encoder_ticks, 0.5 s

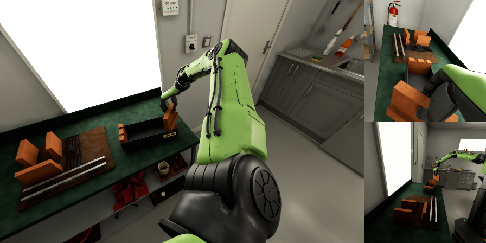R joints -51 111 62 54 100, 440 -545 235, -13 20 -97, 92 40 -4, 19, tips 16 30 124, 21 65 126, 4 63 125, -13 61 122. Torso joints 818. Base. Head -60 45. Camera 91 -72 736, 35 -62 -70, -87 -49 0
1467,3308,2750,2657,3190,19,16,30,124,21,65,126,4,63,125,-13,61,122,818,0,0,2048,1361,2557

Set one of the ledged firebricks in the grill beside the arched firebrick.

1476,3320,2773,2494,3384,4,16,60,112,21,53,122,5,53,121,-12,55,120,818,0,0,2048,1361,2557
